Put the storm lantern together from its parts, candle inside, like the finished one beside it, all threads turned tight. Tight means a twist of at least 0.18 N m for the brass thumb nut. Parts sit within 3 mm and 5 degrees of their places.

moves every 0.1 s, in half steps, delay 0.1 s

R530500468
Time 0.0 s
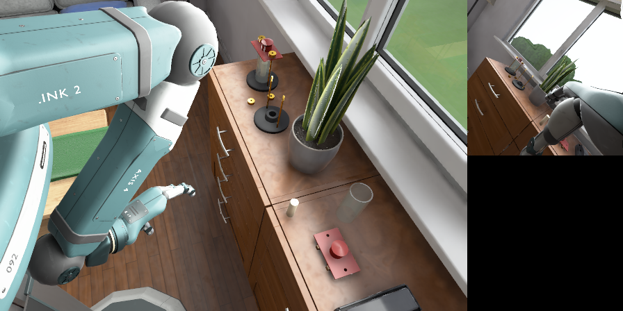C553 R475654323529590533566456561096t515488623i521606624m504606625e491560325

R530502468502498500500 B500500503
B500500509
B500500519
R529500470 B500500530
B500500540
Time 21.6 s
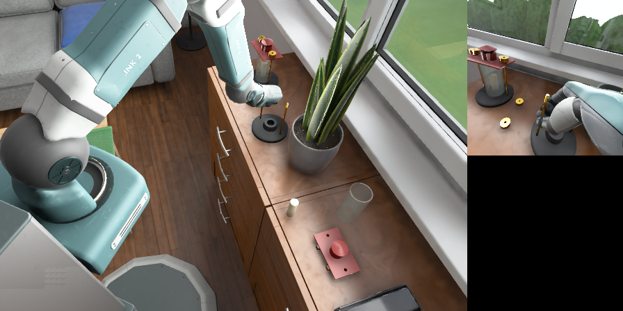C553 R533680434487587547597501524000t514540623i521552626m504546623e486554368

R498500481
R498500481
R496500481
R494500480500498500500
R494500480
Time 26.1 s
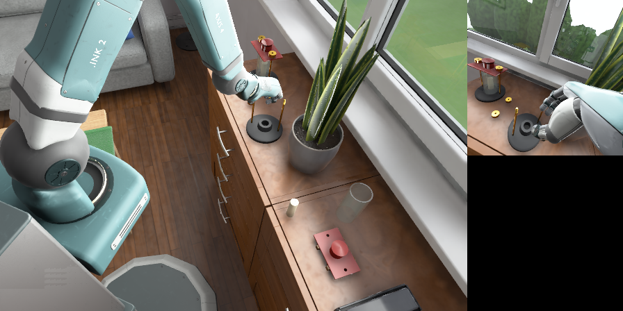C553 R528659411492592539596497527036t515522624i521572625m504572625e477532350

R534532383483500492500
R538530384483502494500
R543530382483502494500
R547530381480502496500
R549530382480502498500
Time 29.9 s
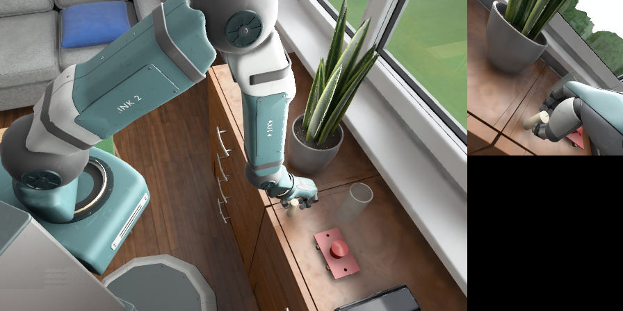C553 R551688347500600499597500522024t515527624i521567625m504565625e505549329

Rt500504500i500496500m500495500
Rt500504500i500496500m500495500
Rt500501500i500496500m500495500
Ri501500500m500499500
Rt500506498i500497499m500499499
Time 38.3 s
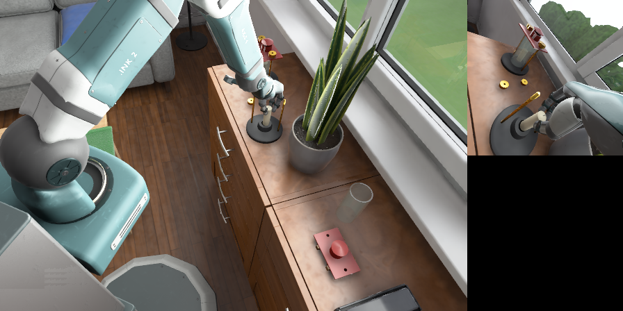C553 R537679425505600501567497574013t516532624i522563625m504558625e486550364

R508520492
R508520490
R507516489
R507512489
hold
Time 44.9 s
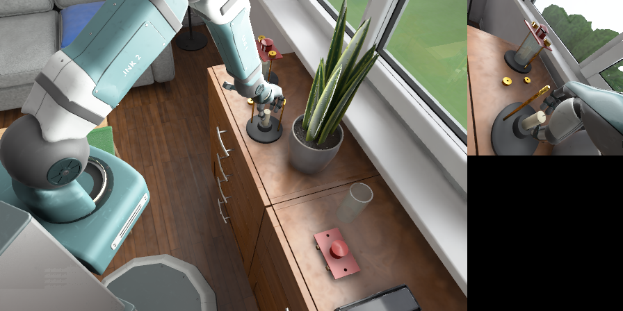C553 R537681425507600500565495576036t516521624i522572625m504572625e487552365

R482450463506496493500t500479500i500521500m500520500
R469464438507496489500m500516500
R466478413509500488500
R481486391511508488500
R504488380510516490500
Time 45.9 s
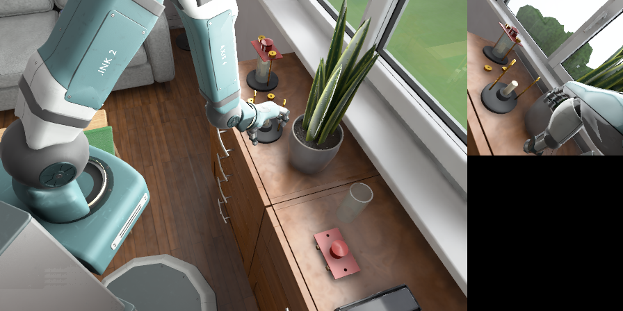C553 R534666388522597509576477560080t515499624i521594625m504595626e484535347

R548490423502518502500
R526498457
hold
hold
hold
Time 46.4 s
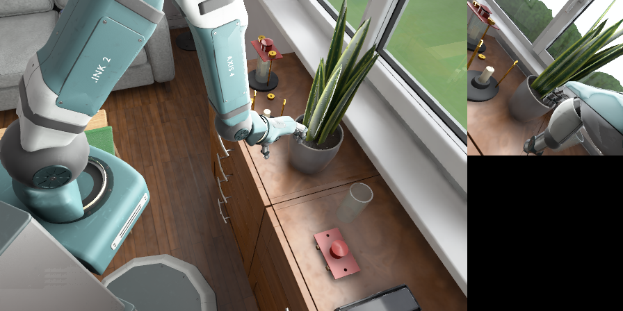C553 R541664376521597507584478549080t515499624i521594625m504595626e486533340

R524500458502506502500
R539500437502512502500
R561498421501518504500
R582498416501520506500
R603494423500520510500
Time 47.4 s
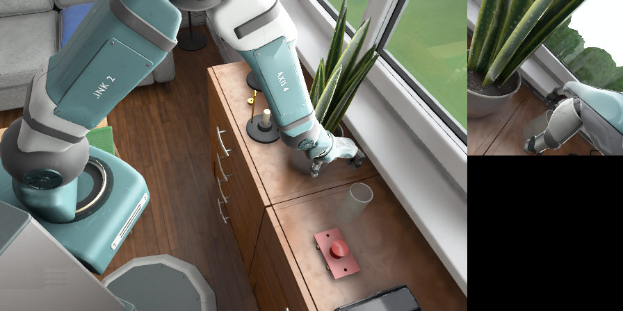C553 R574661357510599501596490526080t515499624i521594625m504595626e495537329

R585512439501510515500
R563512448500506510500
R533508460501502504500
hold
R504502474
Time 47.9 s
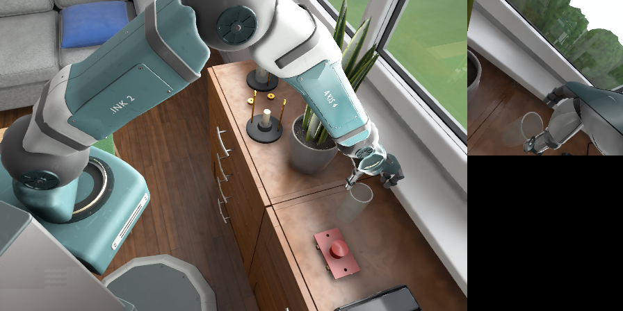C553 R592663349499600499598501518080t515499624i521594625m504595626e503546326

hold
hold
hold
hold
hold
hold
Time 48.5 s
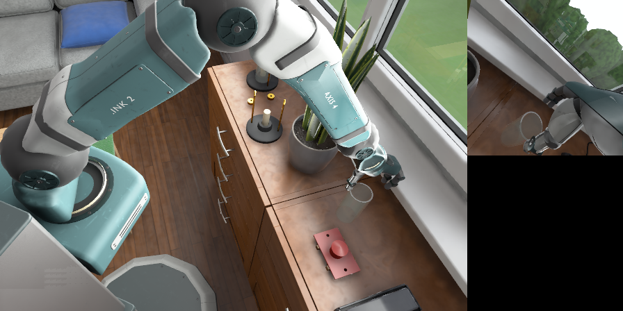C553 R592663349500600499598500518080t515499624i521594625m504595626e504546326

R499514475
R495530476
R497542477
R501546478
R503544476
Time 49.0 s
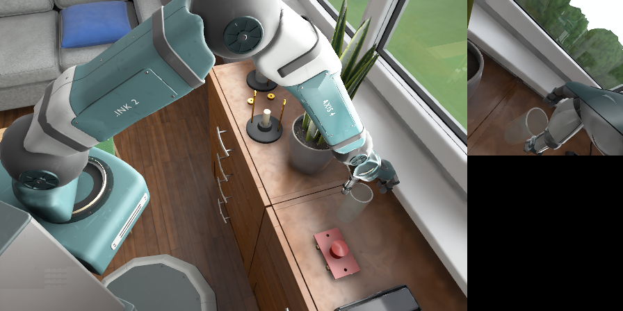C553 R591670348500600499598501518080t515499624i521594625m504595626e505548326

R503534476
R503518476
hold
hold
Rt500506500i500494500m500495500
hold
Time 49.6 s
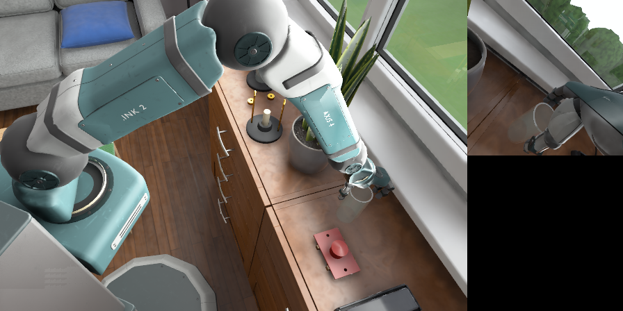C553 R591675348500600499598500518080t515499624i521594625m504595626e508553326

Rt500506500i500494500
Rt500506500i500494500m500495500
Rt500506500i500494500m500495500
Ri500494500m500495500
Rt499505500i500495500m500495500
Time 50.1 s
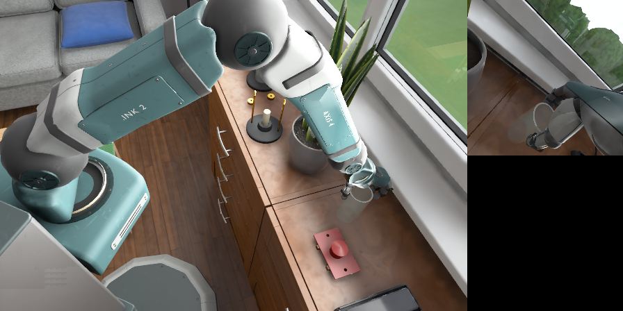C553 R591675348500600499598500518063t516508624i521585625m504587626e508553326

Rt499505500i500495500m500495500
Ri500495500m500495500
Rt500499500i499500500m500495500
Rm500495500
Rt500503500i500498500m500499499
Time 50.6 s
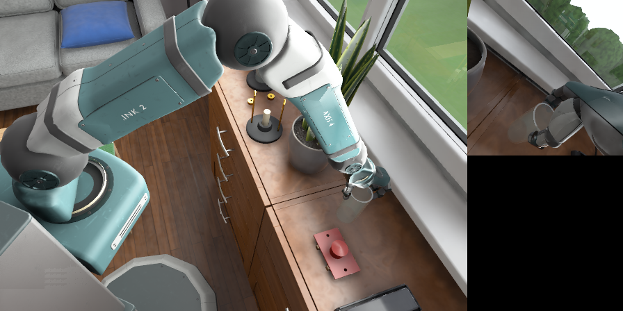C553 R591675348500600499598500518054t515511624i521580625m504580626e508553326

Rt501510500i500495500m500499499
Rt501515499i500491499m500498499
Rt501515498m500496499
Ri500491499m500495499
R503500478
R503492478i500490499
R503484478t500513499
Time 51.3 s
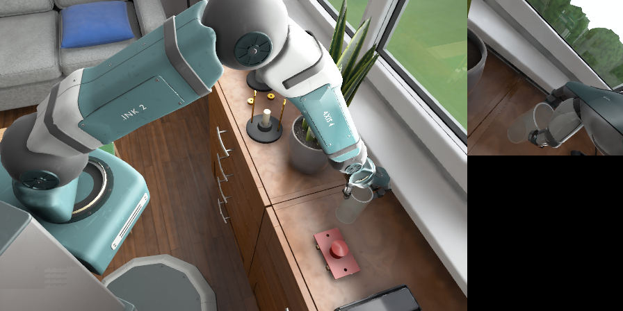C553 R591675348500600499598500518051t515513624i521579625m504580625e508553326

R503478476
R503476476
R503482476
hold
hold
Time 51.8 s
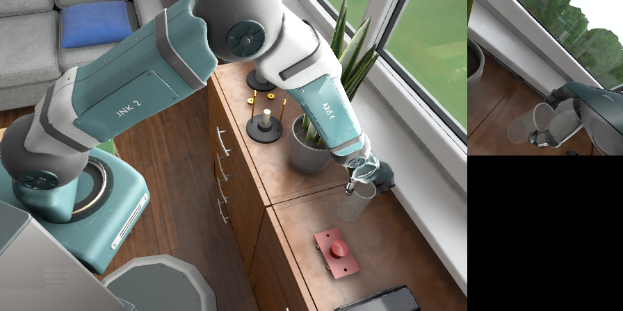C553 R591670348500600499598500518051t515513624i521579625m504579625e506549326

hold
R483492484
R461484491505496497500
R439474497506496493500
R424470501508494492500
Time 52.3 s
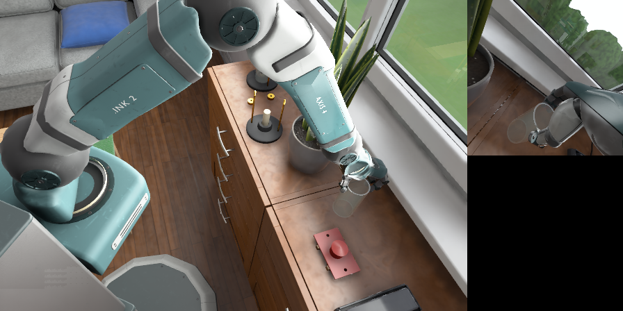C553 R585668350502600500598499519051t515513624i521579625m504579625e504546326

R413466505508494492500
R408464506508492494500
R408462510508490494500
R409462512508488494500
R410462519508486494500
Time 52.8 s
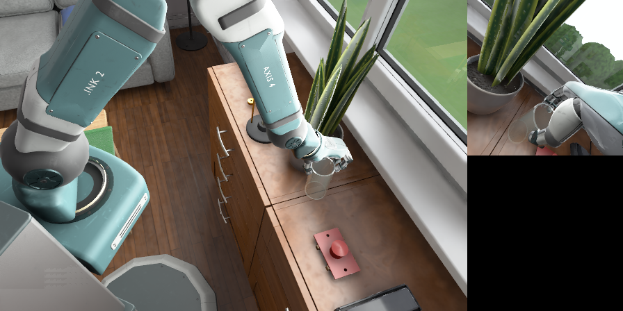C553 R562658358510599505597489524051t515513624i522579625m504579625e490532328

R415460524505484495500
R423458532504480499500
R429456542504478501500
R439456552502476502500
R451454563499474506500
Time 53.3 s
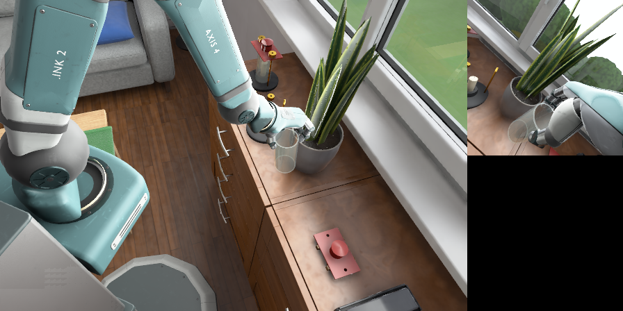C553 R539647371513599510591485538051t515513624i522579625m504579625e472522330

R465454572496472509500
R476456581494472509500t502514499i499491499m501496500
R489460588494474509500
R503466595494476509500
R517472598494478507500
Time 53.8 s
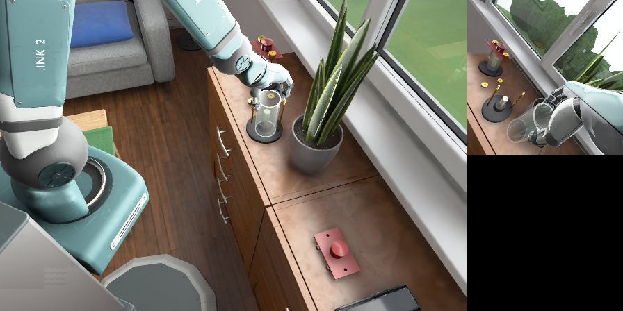C553 R530636394505600506581493558051t515513625i521579625m504580626e461518331

R525478598495478505500
R529484591495482505500
R531488581495484505500
R527492561497488503500
R521494544500492502500
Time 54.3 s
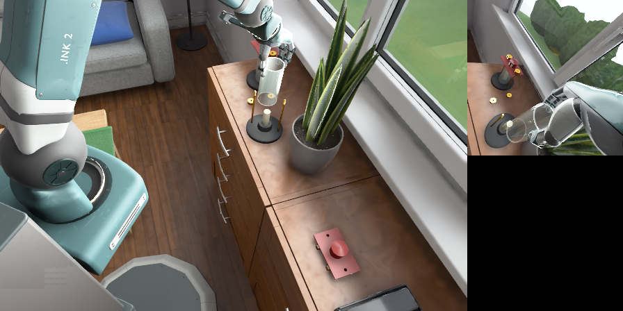C553 R535632419500600499571501570051t516513625i521579625m504580626e466523342

R510494519
R504496499502498498500
R505498489
hold
hold
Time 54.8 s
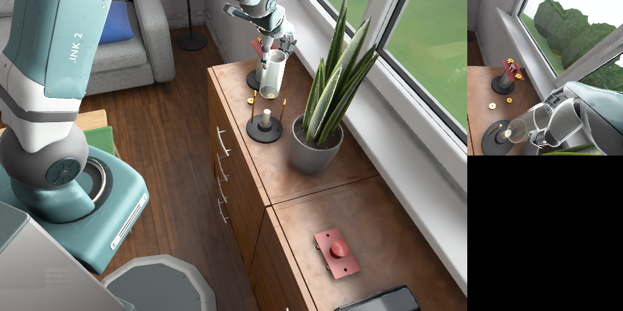C553 R536631424500600499569501572051t516513625i521579625m504580626e468525346

hold
R509500488t500514498
hold
hold
hold
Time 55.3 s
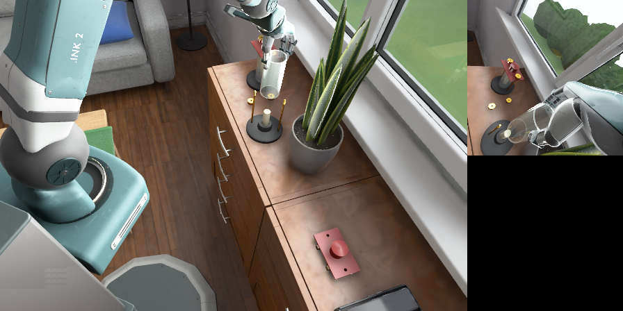C553 R536631424500600499569500572051t515513624i521579625m504580626e468525346

hold
hold
hold
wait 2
R510514494498494500500
R509530498498492498500
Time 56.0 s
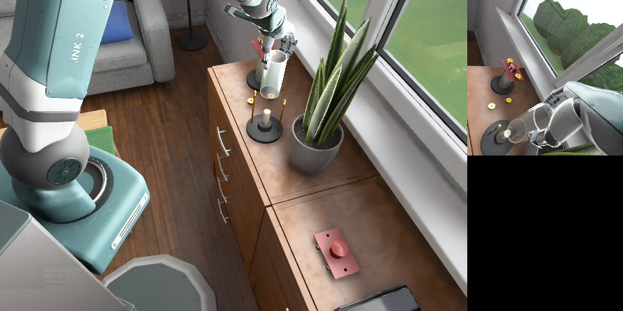C553 R536632424500600499569500572051t515513624i521579625m504580626e468525346

R509556498498494498500
R508576492
R507586489
R507588489
R507586489
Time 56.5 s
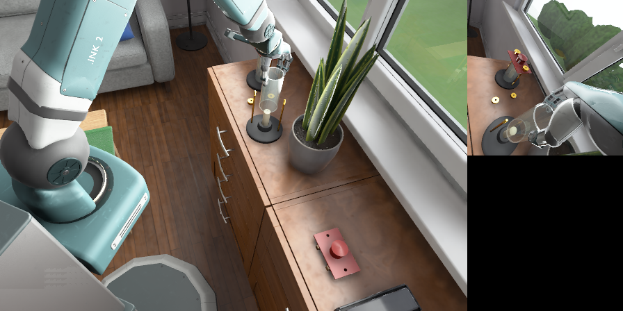C553 R536649426502600497567501575051t515513624i521579625m504580626e474531352

R507578489
R507562489
R507546489
R507532489
R507522489
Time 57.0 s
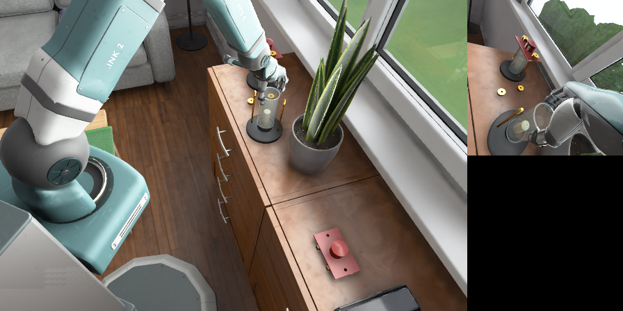C553 R536666425502600497567501575051t515513624i521579625m504580626e481541359

R506518491
R506518491
R507518489
R507516489
hold
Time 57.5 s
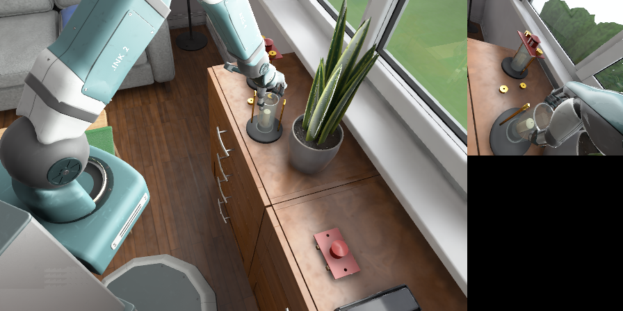C553 R536671425502600497567501575051t515513624i521579625m504580626e483544362

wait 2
R508504492t500510499i499493499m500497499
Rt500504500i500498500m500499500
R507502489t500499500i500501500m500501500
R507502489t500497500i500504500m500504500
Rt500495500i500505500m500505500
Rt500490500i500511500m500510500
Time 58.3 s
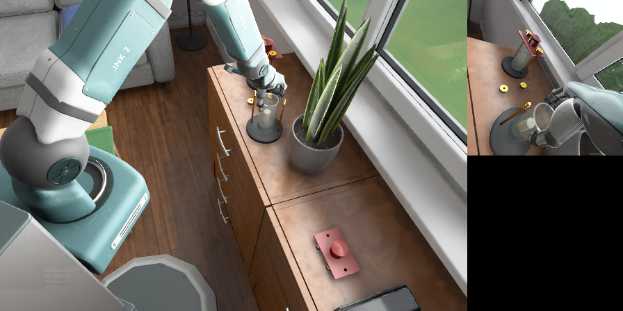C553 R536671425502600498567501575056t515510624i521582625m504582626e483545362

Rt500493500i500509500
Rt500496500i500505500m500505500
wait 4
R506500491
hold
R504500491
hold
hold
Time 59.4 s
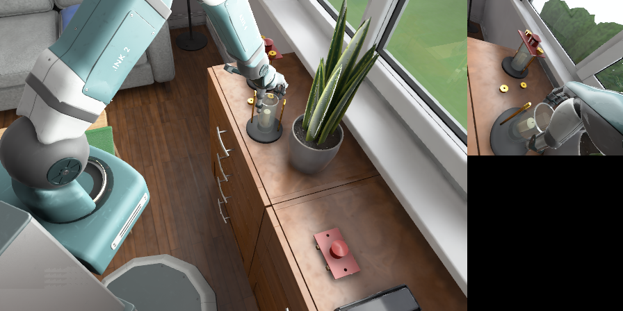C553 R536671425502600498567501575073t515503624i521590626m504590626e483545362

hold
R506478491
R507454489
R499440477503498497500
R491440459506498493500
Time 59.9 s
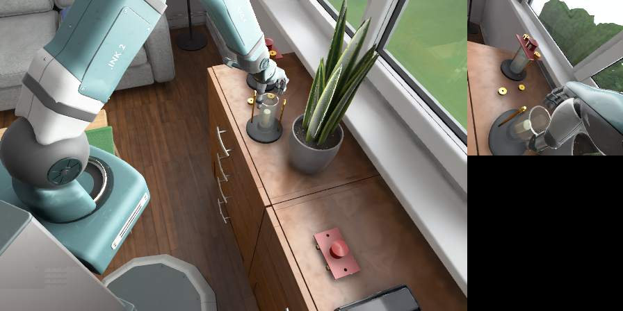C553 R536665425502600498566500575073t515503624i521590626m504590626e481542360

R483452431507498489500
R481466403507500485500
R485486384509506488500
R497502378507512489500
R513516378505516495500
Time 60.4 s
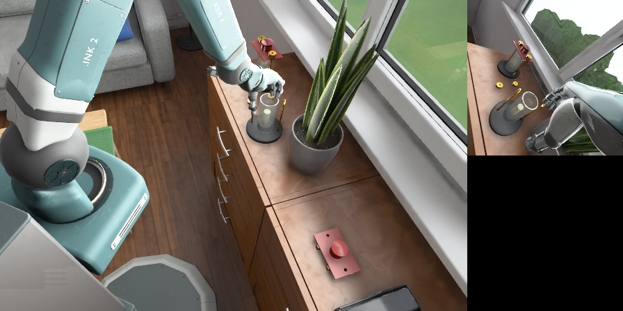C553 R530656406514599504568488573073t515503625i521590626m504590626e474529349

R527526379502522498500
R539534380502526502500
R547538379501526504500
R555538381501528504500
R563536383501528506500
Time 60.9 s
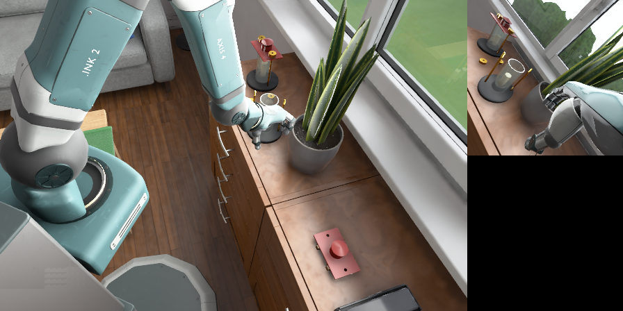C553 R536663380515599503582486556073t515503625i521590626m504590626e480530341

R567534384501530506500
R571532385501528506500
R577530386501528506500
R579530386500526508500
R579528385501526506500
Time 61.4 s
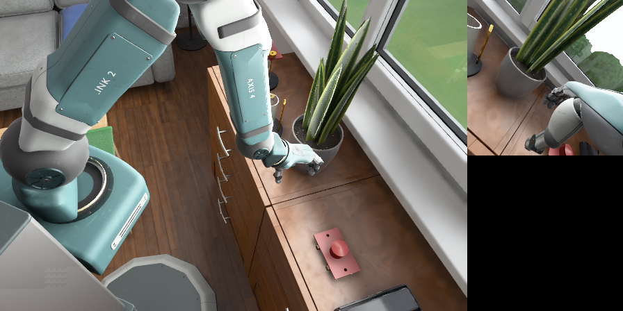C553 R551671357509600500594491533073t515503625i521590626m504590626e492536333

R577528384501524506500
R577528384503524507500
R575528384503524507500
R569526386503522507500
R559524390503518505500
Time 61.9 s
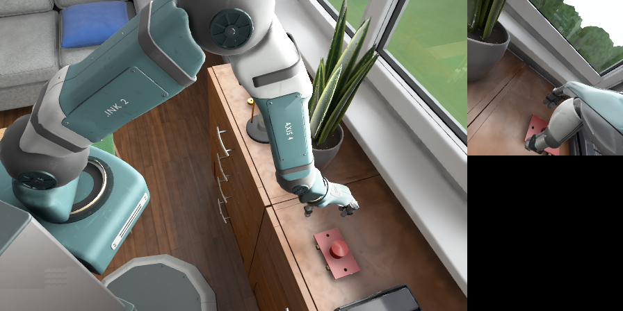C553 R569678334502600499599498510073t515503625i521590626m504590626e503544322

R549520402503514503500
R535516418503510503500
R519508443502506500500
hold
R500500471
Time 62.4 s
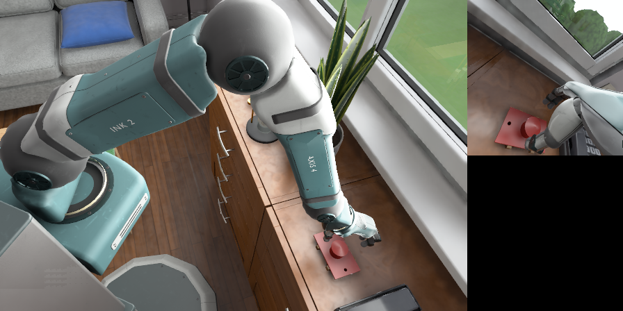C553 R579682321499600500600501499073t515503625i521590626m504590626e508551314

R500502473502498500500
R500502473
hold
hold
Rt500499500i499502500m500494498
Rt500494500i497507500m500477490
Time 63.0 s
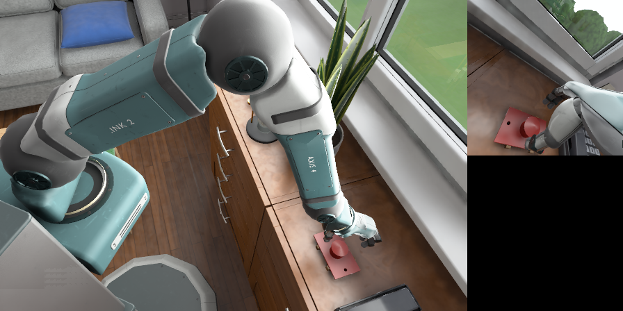C553 R579682321499600499600501499073t515503625i521590626m504590626e508551314

Rt500489499i495512499m501462473
Rt500487498i495512498m502462460
Ri498508498m500476461
Ri498504499m501491476
hold
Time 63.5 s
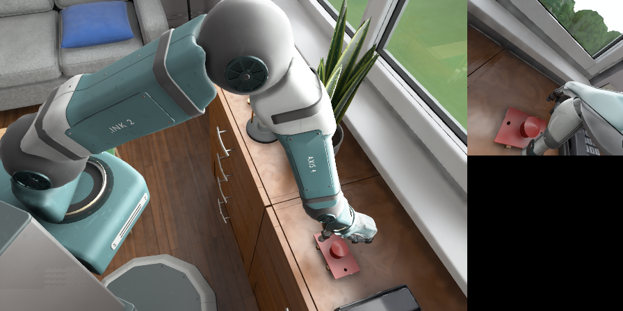C553 R579682321499600499600501499070t515489623i516605624m505544581e508551314

Rm501500496
hold
R500504473t500510502i500494502
R497516467t500519502i500488502
R494532462500498500500i500488501
R496548464t500512500i500489500
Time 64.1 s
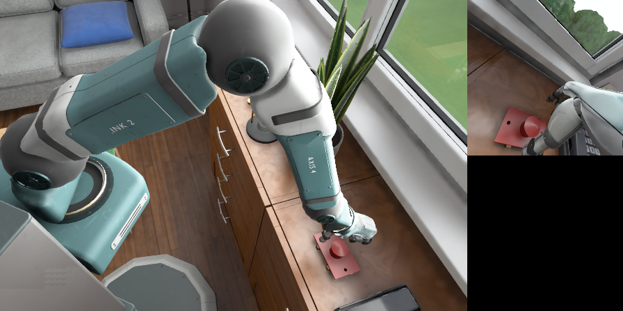C553 R578683320499600499600501499060t515497624i515600626m506544575e509551313

R496558470t500504500i500490500
R500552473t500503500i500499500
R499540475t500509500i500495500m500500498
R499522475t500503500m499500500
hold
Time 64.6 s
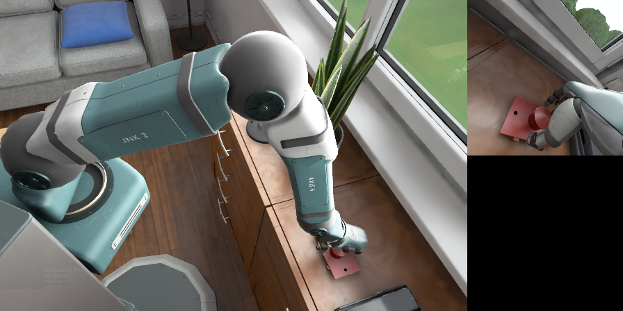C553 R578695319499600498600501499041t515510625i515588626m507544574e514561313

Rt500499500i500499500m500500501
Rt500505500i500495500m500500499
Rt500503500i500496500m501500500
Rt500503500i499495500
Rt500503500i499495500
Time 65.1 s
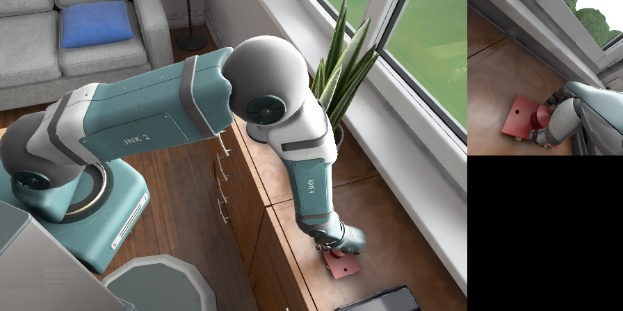C553 R578696319499600498600501499033t515515625i515581626m506544574e514561313

Ri500495500
Rt500504500i500495500
Rt500504500i500494500
Rt500504500i500494500
Rt500504500i500494500
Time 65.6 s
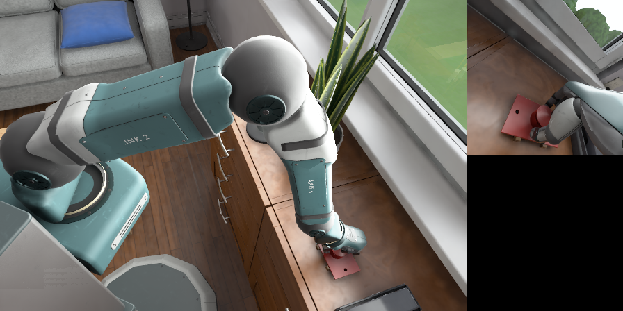C553 R578696319499600498600501499024t515519625i515573626m507544574e514561313

Rt500505500i500494500
Rt500505500i500494500
Rt500502500i500498500
Rt500505499i501493498m499500499
Rt501511497i502488496m500500497
Rt501515496i502484495
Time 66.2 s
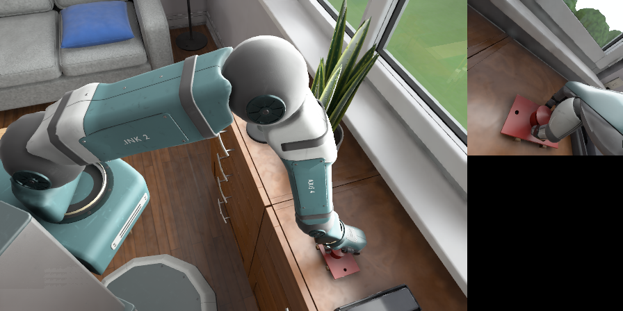C553 R578696319499600498600501499018t515523625i515568626m507544574e514561313

Ri502486496m500500497
Rt501515496m500500497
Rm500500497
R500500473t501515497m500500497
R500494473
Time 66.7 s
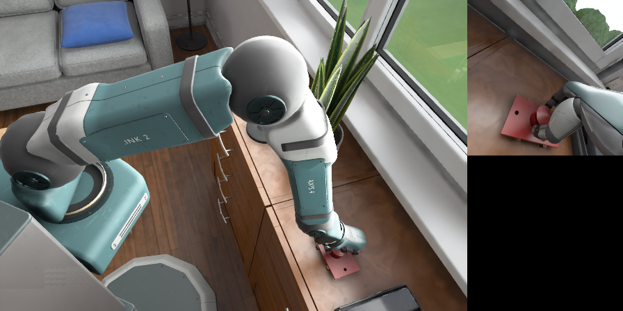C553 R578696319499600498600501499016t515524624i515567625m507544569e514561313

R499484475i502486496m500500497
R499478475
R499476475
R499484475m500500497
hold
